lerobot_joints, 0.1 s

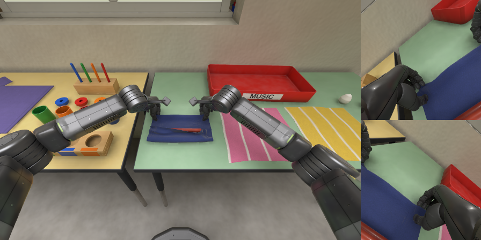R joints 65 28 -58 89 36 -72 46, 620 -107 20, 4 8 -100, 99 10 5, 21, tips 15 28 125, 21 65 125, 4 65 125, -13 65 122, -28 67 109. L joints 75 33 -74 89 43 -65 55, 620 112 20, 3 -8 -100, -100 9 -4, 21, tips 15 -29 124, 21 -65 125, 4 -65 125, -12 -65 121, -28 -67 110. Torso joints 206. Base. Head 0 40. Camera 142 0 511, 68 0 -74, 0 -100 0
{"right_j1.pos": 65.0, "right_j2.pos": 28.0, "right_j3.pos": -58.0, "right_j4.pos": 89.1, "right_j5.pos": 35.7, "right_j6.pos": -71.6, "right_j7.pos": 46.3, "right_grip.pos": 22, "right_thumb_x.pos": 15.3, "right_thumb_y.pos": 28.5, "right_thumb_z.pos": 124.6, "right_index_x.pos": 20.8, "right_index_y.pos": 64.8, "right_index_z.pos": 125.3, "right_middle_x.pos": 3.8, "right_middle_y.pos": 64.9, "right_middle_z.pos": 125.1, "right_ring_x.pos": -12.5, "right_ring_y.pos": 65.4, "right_ring_z.pos": 121.6, "right_little_x.pos": -27.6, "right_little_y.pos": 66.7, "right_little_z.pos": 109.5, "left_j1.pos": 75.2, "left_j2.pos": 32.6, "left_j3.pos": -73.7, "left_j4.pos": 89.4, "left_j5.pos": 42.6, "left_j6.pos": -65.3, "left_j7.pos": 55.3, "left_grip.pos": 22, "left_thumb_x.pos": 14.9, "left_thumb_y.pos": -28.6, "left_thumb_z.pos": 124.2, "left_index_x.pos": 21.1, "left_index_y.pos": -64.7, "left_index_z.pos": 125.0, "left_middle_x.pos": 4.0, "left_middle_y.pos": -64.9, "left_middle_z.pos": 125.3, "left_ring_x.pos": -12.2, "left_ring_y.pos": -65.1, "left_ring_z.pos": 121.3, "left_little_x.pos": -27.9, "left_little_y.pos": -66.7, "left_little_z.pos": 109.5, "t1.pos": 205.9, "forward.pos": 0.0, "left.pos": 0.0, "turn_left.pos": 0.0, "pan.pos": 0.0, "tilt.pos": 40.0}

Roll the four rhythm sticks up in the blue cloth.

{"right_j1.pos": 65.1, "right_j2.pos": 28.0, "right_j3.pos": -57.9, "right_j4.pos": 89.3, "right_j5.pos": 35.8, "right_j6.pos": -71.9, "right_j7.pos": 46.3, "right_grip.pos": 22, "right_thumb_x.pos": 15.3, "right_thumb_y.pos": 28.6, "right_thumb_z.pos": 124.5, "right_index_x.pos": 20.8, "right_index_y.pos": 64.6, "right_index_z.pos": 125.3, "right_middle_x.pos": 3.8, "right_middle_y.pos": 65.6, "right_middle_z.pos": 125.4, "right_ring_x.pos": -12.5, "right_ring_y.pos": 65.6, "right_ring_z.pos": 121.6, "right_little_x.pos": -28.0, "right_little_y.pos": 67.0, "right_little_z.pos": 109.5, "left_j1.pos": 75.4, "left_j2.pos": 32.6, "left_j3.pos": -73.6, "left_j4.pos": 89.6, "left_j5.pos": 42.7, "left_j6.pos": -65.5, "left_j7.pos": 55.3, "left_grip.pos": 21, "left_thumb_x.pos": 15.0, "left_thumb_y.pos": -28.5, "left_thumb_z.pos": 124.2, "left_index_x.pos": 21.0, "left_index_y.pos": -64.8, "left_index_z.pos": 124.8, "left_middle_x.pos": 4.0, "left_middle_y.pos": -64.7, "left_middle_z.pos": 125.3, "left_ring_x.pos": -12.2, "left_ring_y.pos": -64.4, "left_ring_z.pos": 121.3, "left_little_x.pos": -27.8, "left_little_y.pos": -66.9, "left_little_z.pos": 109.5, "t1.pos": 205.9, "forward.pos": 0.0, "left.pos": 0.0, "turn_left.pos": 0.0, "pan.pos": 0.1, "tilt.pos": 40.0}
